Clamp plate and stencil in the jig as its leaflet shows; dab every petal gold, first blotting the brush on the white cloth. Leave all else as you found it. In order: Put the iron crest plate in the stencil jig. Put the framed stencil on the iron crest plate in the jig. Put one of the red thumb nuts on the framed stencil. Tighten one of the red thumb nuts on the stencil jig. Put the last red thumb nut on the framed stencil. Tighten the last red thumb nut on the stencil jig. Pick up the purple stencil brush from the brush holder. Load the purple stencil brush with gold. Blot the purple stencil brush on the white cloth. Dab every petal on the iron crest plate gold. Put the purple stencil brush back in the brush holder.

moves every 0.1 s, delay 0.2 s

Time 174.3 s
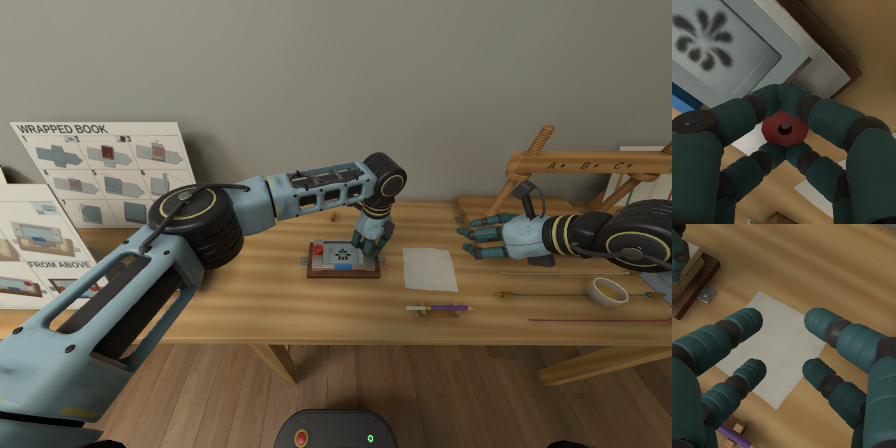C546 R574586329465571562587500549024t519480631i519520631m481520631r481480631e628551228 L523612341499600500574500567000t520501629i519495631m481498629r481504630e456553304 E500546

L498498500500501500500t499507501i500499498m500496500r500502498
L498499500501495500500t499514502i500490500m500487501r500510500
L498498500501475500500t499515503i500488501m500486502r500511501
L498498500501454499500t499514502i500488501m500486502r500512501
L498499499500436499500t499507501i500490501m500488502r500510501
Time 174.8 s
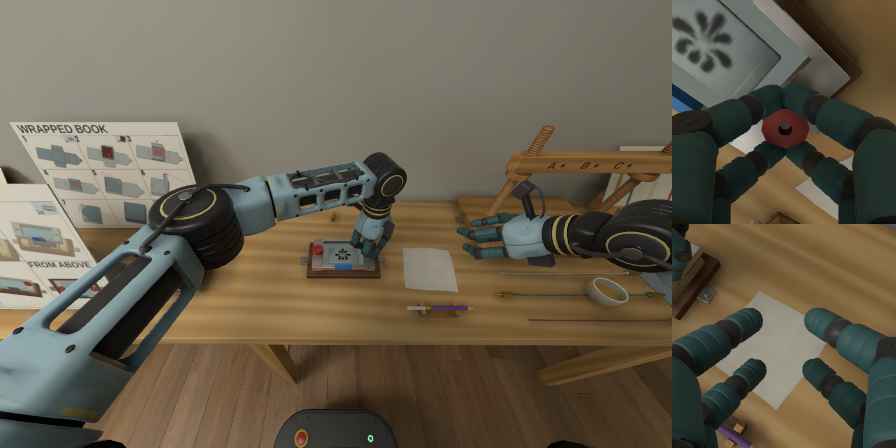C546 R574586329465571562587500549024t519480631i519520631m481520631r481480631e628551228 L524612341499600500574500567001t520509630i519492630m481493629r481508630e456553304 E500546

L499500499500427499500t499501500i500497501m500495501r500504501
L499500499500424500500t500498500i500501500m500501500r500499500e503500499
L500499499501423500500
L499499499501423500500
L499499499501423499500t500499500
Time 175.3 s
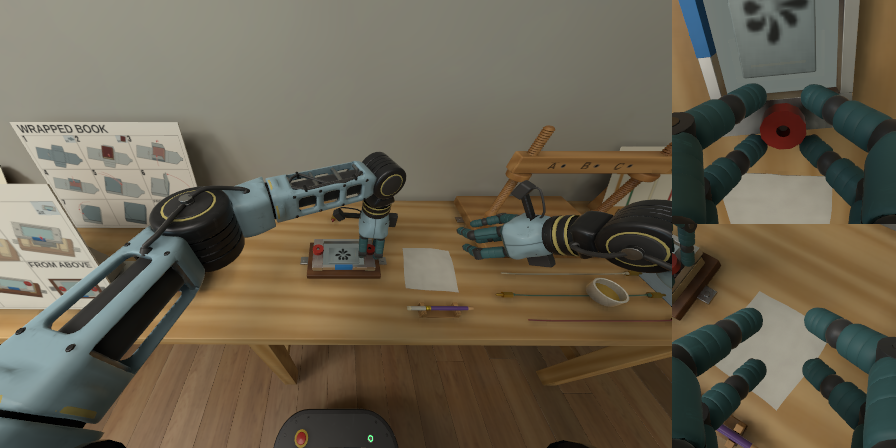C546 R574586329465571562587500549024t519480631i519520631m481520631r481480631e629551228 L523612341499600500491500600018t519517631i519483631m481482631r481517631e456554304 E500546

L499499499500423499500r500499500e502499500
L499500498500423499500
L499500499500423499500
L499499499501423499500
L499499499501423499500
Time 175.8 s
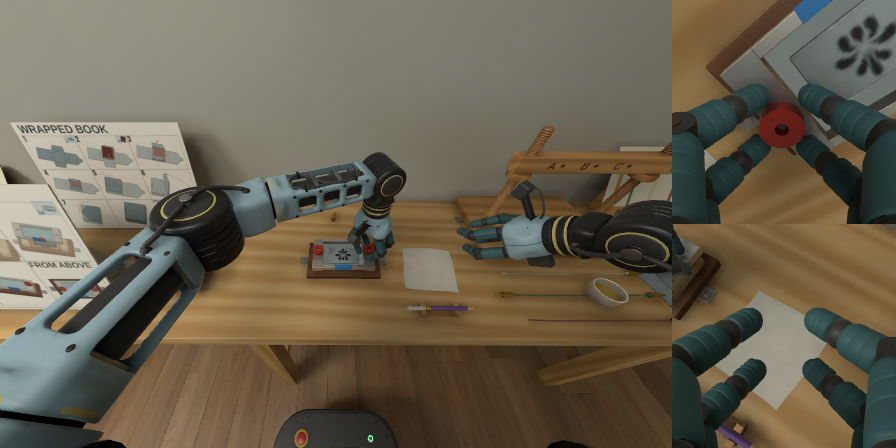C546 R574586329465571562587500549024t519480631i519520631m481520631r481480631e629551228 L523612341500600500416499555016t519516631i519483631m481483631r481516631e456554304 E500546

L499499499500423499500e502501500
L499500499500423499500
L499500499500423499500
L499499499500423500500
L499499498500423500500e501500499
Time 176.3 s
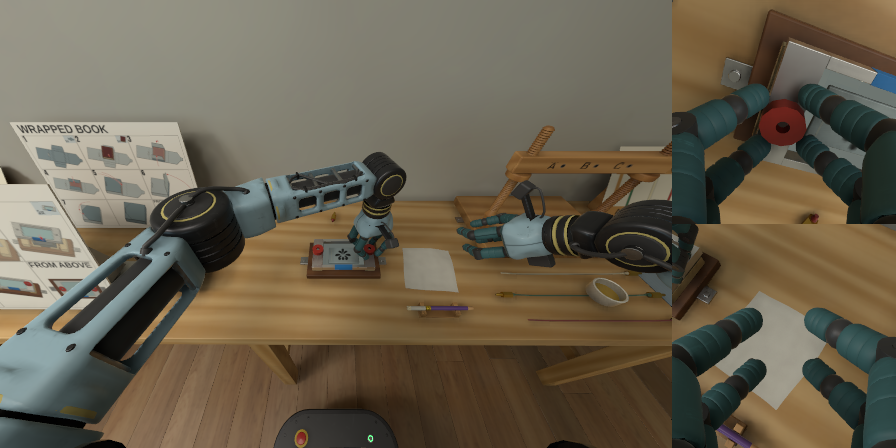C546 R574586329465571562587500549024t519480631i519520631m481520631r481480631e629551228 L523612341500600501409500459016t519516631i519483631m481484631r481516631e456554304 E500546

L499499499501423500500
L499499499501423499500
L499499499501423499500
L498499499501423499500e500502500
L499499499501423499500
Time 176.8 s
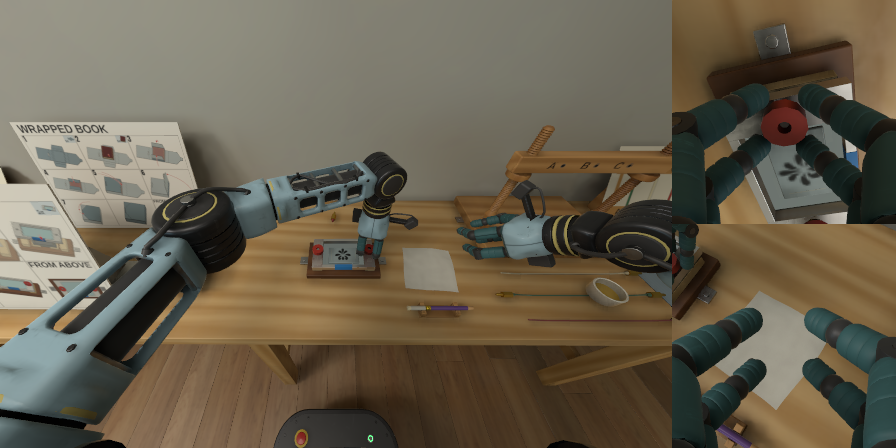C546 R574586329465571562587500549024t519480631i519520631m481520631r481480631e629551228 L524612341499600500485500401016t519516631i519483631m481484631r481516631e456554304 E500546

L499500499501423499500e501499500
L499500498500423499500
L499500498500423500500
L499499499500423500500
L499499499501426500500e501501499
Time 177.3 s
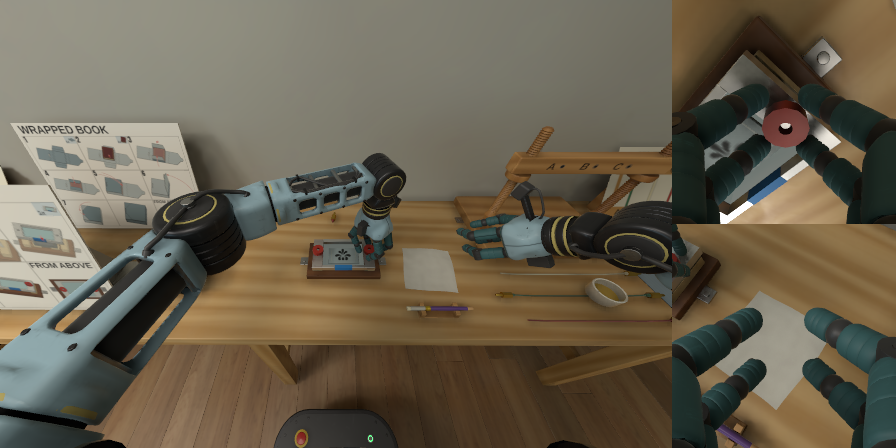C546 R574586329465571562587500549024t519480631i519520631m481520631r481480631e629551228 L523612341500600501575500434016t519516631i519483631m481484631r481516631e456556304 E500546

L499499499501445500500
L499499499501467500500
hold
hold
hold
